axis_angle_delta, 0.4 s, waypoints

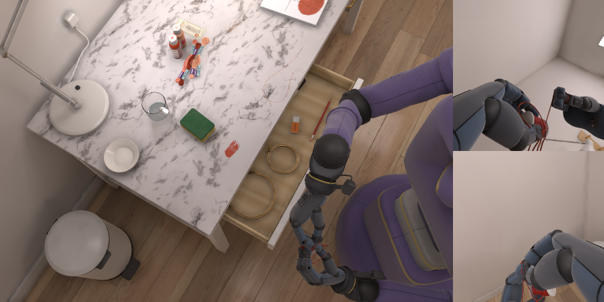R 524 2 1044, -14 79 -59, 99 9 -10, 0, tips 17 40 104, 26 39 106, 7 39 106. L 533 7 978, 24 -89 39, -84 -39 -38, 9, tips 19 -26 105, 26 -50 106, 7 -50 106. Camera 675 90 1976, -2 -34 -94, -97 25 -7

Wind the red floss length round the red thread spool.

right position: 6.6 1.0 -1.3; rotation: 0.10 0.51 0.85 15.2; thumb: 0.6 3.3 -2.4; index: 0.0 -2.5 -2.0; middle: 0.0 -1.4 -0.9
left position: 0.0 -0.1 -0.1; rotation: 0.98 0.20 -0.01 0.2; gripper: 0.1; thumb: -0.2 -1.3 -0.4; index: 0.0 0.9 -0.4; middle: 0.0 0.5 -0.2
